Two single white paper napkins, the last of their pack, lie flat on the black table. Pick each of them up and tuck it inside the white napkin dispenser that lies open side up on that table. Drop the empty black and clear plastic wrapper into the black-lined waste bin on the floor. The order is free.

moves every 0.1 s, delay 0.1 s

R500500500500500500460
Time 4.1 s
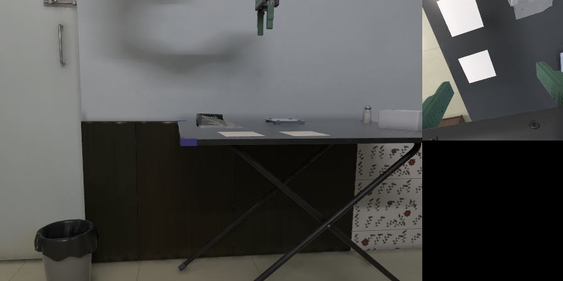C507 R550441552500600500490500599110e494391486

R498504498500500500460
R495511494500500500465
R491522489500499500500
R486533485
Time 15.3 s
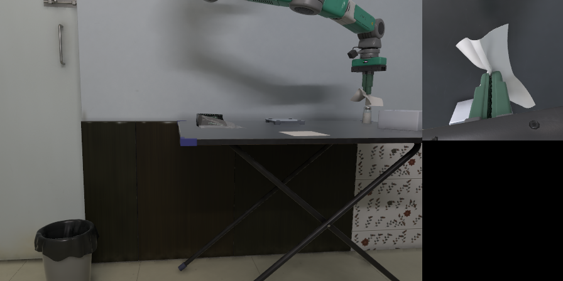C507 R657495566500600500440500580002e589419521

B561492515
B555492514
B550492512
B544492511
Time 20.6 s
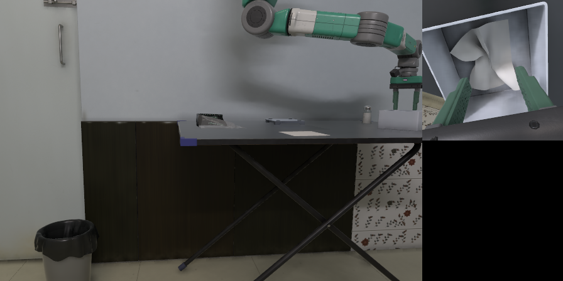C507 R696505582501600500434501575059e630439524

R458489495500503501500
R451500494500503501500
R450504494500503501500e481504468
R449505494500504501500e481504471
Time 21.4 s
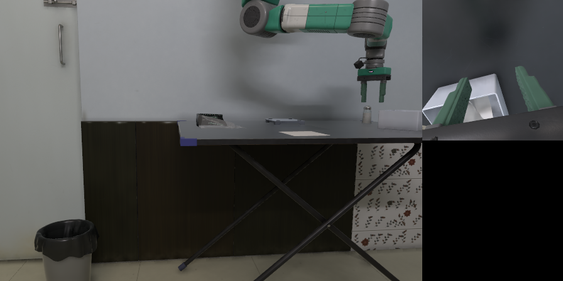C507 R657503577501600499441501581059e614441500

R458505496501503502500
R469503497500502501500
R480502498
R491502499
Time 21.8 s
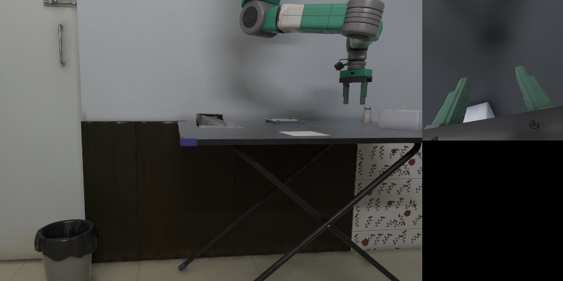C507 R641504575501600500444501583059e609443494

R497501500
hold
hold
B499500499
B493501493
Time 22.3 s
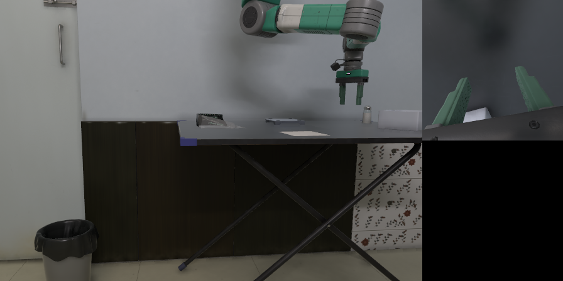C507 R640505575500600500444500583059e609443494

B481504481
B468506468
B457507457
B448508448
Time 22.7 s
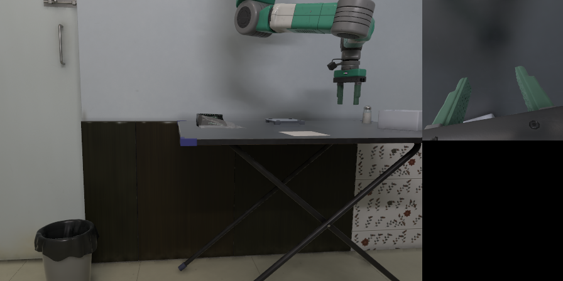C507 R631505568500600500450500587059e591443488

B441507441
B438505438
B438502438
B443498443
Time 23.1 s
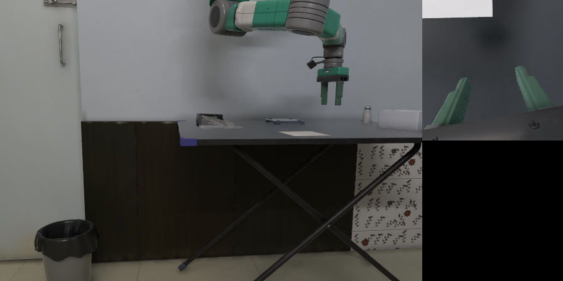C507 R605505548500600500466500594059e550443476

B451496451
B461496460
B473496471
B486497485
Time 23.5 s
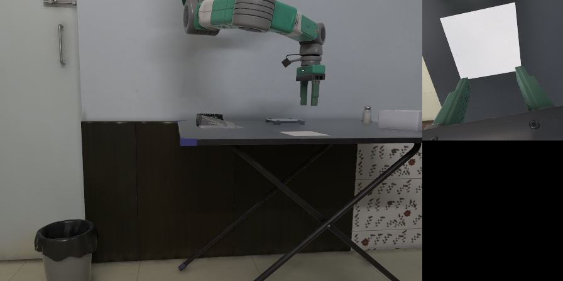C507 R583505533500600500480500598059e522443469

hold
hold
hold
hold
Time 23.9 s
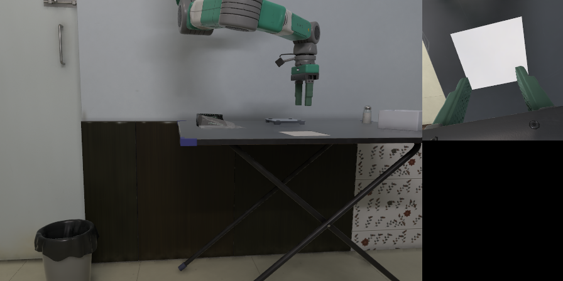C507 R581505531500600500481500598059e521443469

hold
hold
R501508500
R501519500
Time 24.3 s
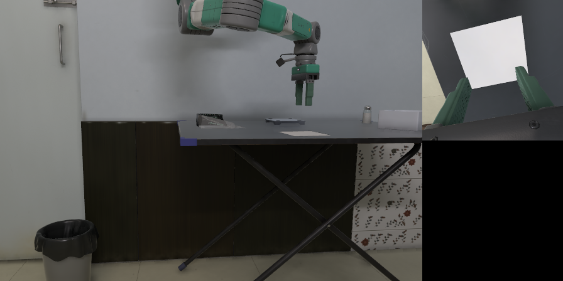C507 R581505531500600500481500598059e521443469

R501531501
R501539501
R501540500
R501534500e500514504
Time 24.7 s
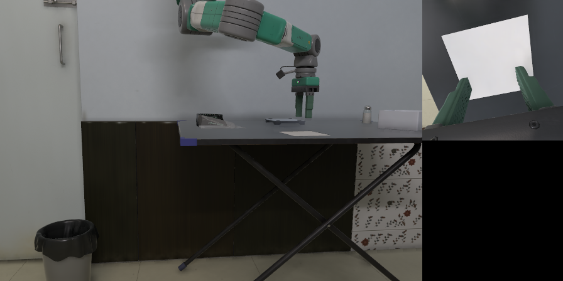C507 R582520531500600500481500598059e521452471

R500523500
R500514500
R500507500
R500502500
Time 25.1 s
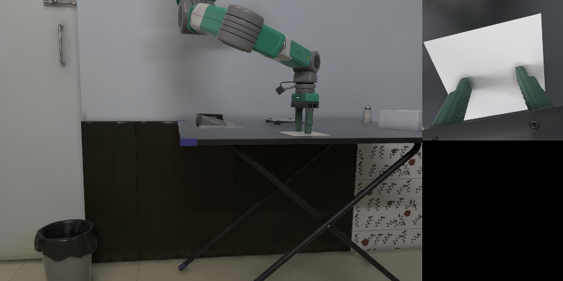C507 R582528531500600500481500598059e521455472

hold
hold
R500502500500500500495
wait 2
R499502500500500500495
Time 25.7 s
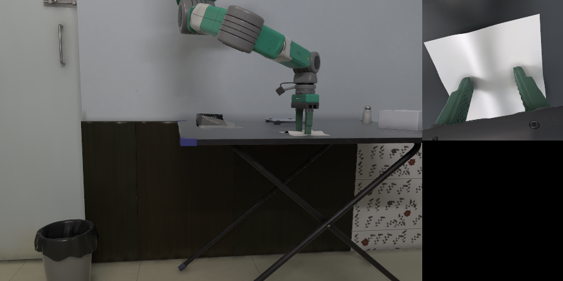C507 R582528531500600500481500598054e521455472

hold
R499502500500500500495
hold
R499502501500500500495
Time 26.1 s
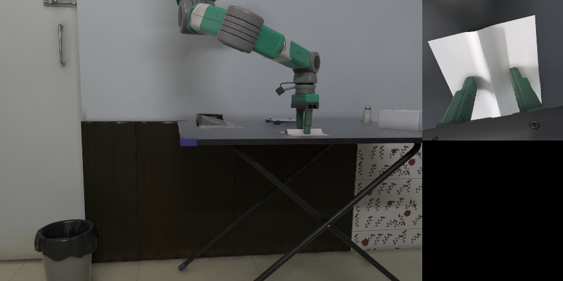C507 R582528531500600500481500598045e521455472

hold
R499502500500500500495
hold
R500502500500500500495
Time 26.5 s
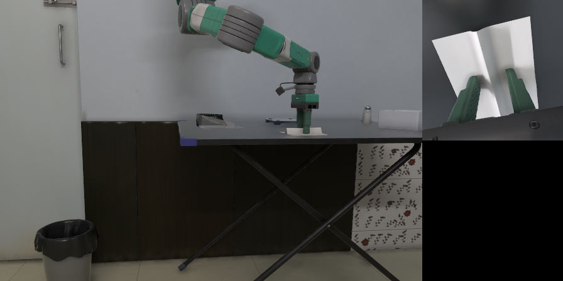C507 R582528531500600500481500598035e521455472

hold
R499502500500500500495
hold
R499502500500500500495
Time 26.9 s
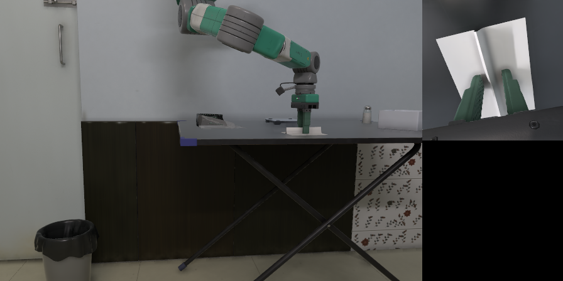C507 R582528531500600500481500598025e521455472

hold
R499502500500500500495
hold
R499502500500501501495
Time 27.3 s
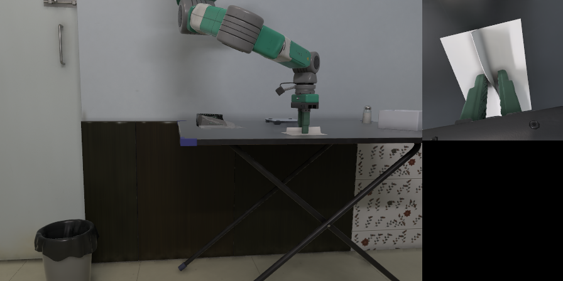C507 R582528531501600500481500598016e520455472

hold
R500502500500500500497
hold
R499502500500500500497
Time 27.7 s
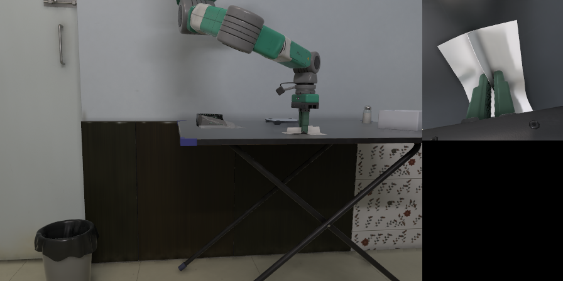C507 R582528531500600500482500598006e521455472

hold
hold
R499498500
R499490500
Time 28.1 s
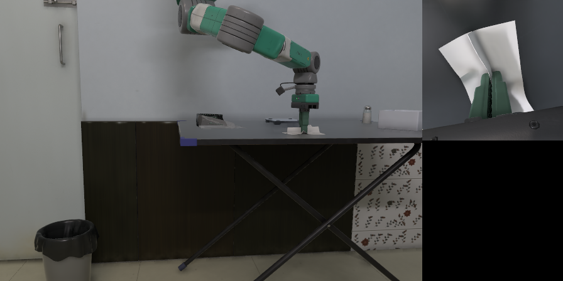C507 R582528531500600500482500598002e521455472

R500478500
R501466500
R504459501e505478496
R508457502e510475498
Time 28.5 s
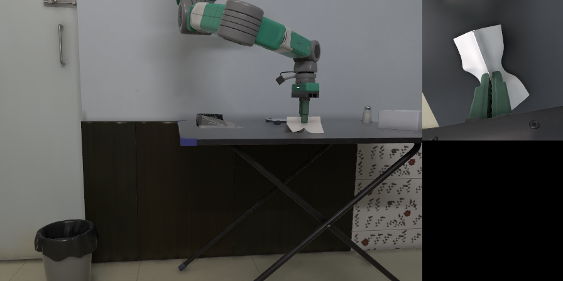C507 R582515532500600500482500598002e521448470

R515458504500499500500
R524461507
R533469510500496500500
R541477513500492500500
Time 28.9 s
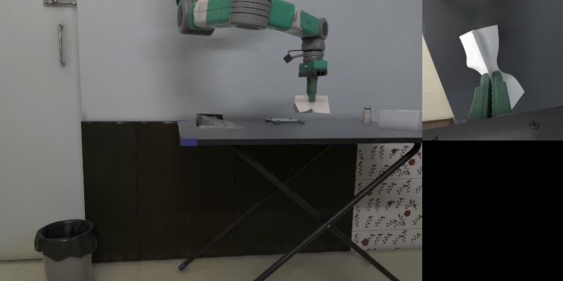C507 R592498534500600500479500598002e531440473

R545486514500490500500e538489522
R548494514500491500500e538491525
R549498514500492500500
R549500515500492499500
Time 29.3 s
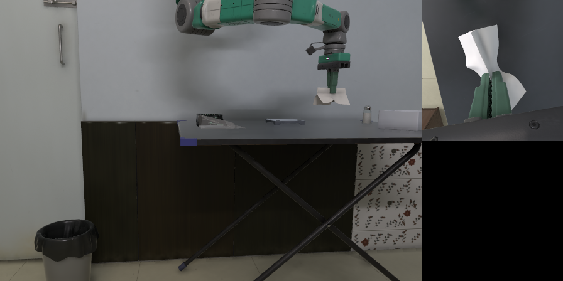C507 R612494540499600500466499594002e547437483

R549500515500492499500
R549501514500493499500e533495535
R548501513500493499500
R544500513499493499500
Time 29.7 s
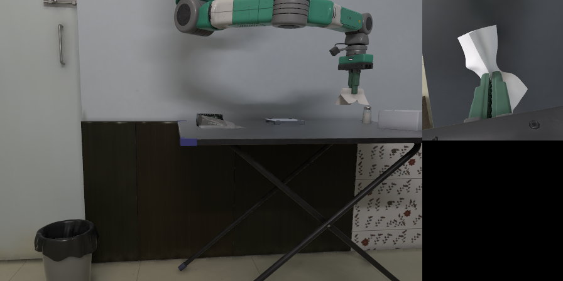C507 R633495546499600501456499590002e561435499

R536500511499495499500
R526500508500497498500
R514501503500498498500
R505502500
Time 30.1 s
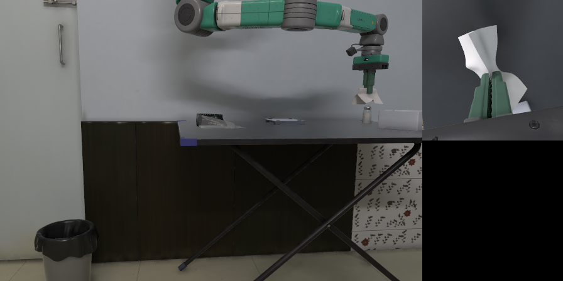C507 R645494550500600501451499587002e568435509

hold
R501500499
hold
hold
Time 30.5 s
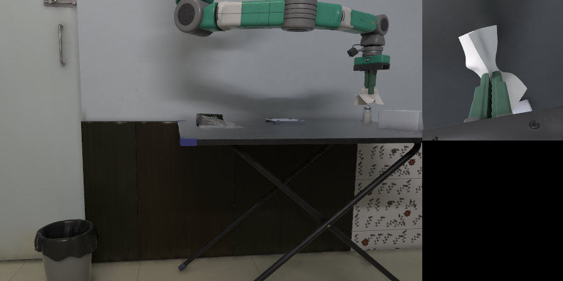C507 R645494550500600500451500587002e568435510

hold
hold
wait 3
B504501502
B514503507
